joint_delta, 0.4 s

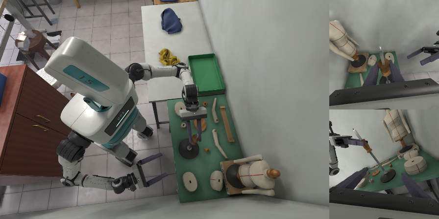R joints -14 31 -8 127 -98 40 -11, 416 -72 949, 54 82 -18, 56 -52 -65, 128. L joints 50 48 -31 122 -105 75 6, 505 117 1090, 50 -60 -63, -76 -64 0, 36. Torso joints 380. Base. Camera 487 -127 1950, -22 33 -92, 85 52 -2

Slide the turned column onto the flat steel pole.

R501500500499500500500500 L384516477503434402457490 B500500500
